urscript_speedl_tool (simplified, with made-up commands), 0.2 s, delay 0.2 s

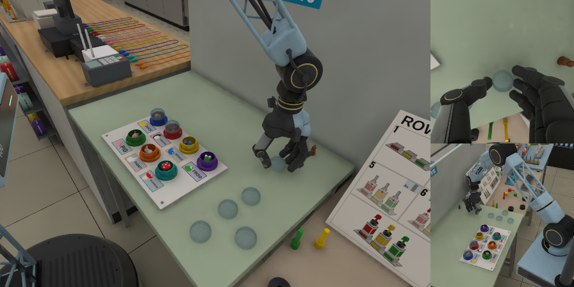R 192 506 523, 3 100 0, 98 -3 20, 42, tips 0 -32 176, 30 28 178, 0 33 178, -30 28 178. Base. Camera 548, 2 65 76, 100 -2 0

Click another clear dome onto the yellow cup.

speedl(in_tool([0.087, -0.155, -0.097, 0.00, 0.00, 0.00]), a=5)
rq_move(211)
set_thumb([0.000, 0.000, 0.000])
set_index([0.000, 0.000, 0.000])
set_middle([0.000, 0.000, 0.000])
set_ring([0.000, 0.000, 0.000])
set_base([0.000, 0.000, 0.00])
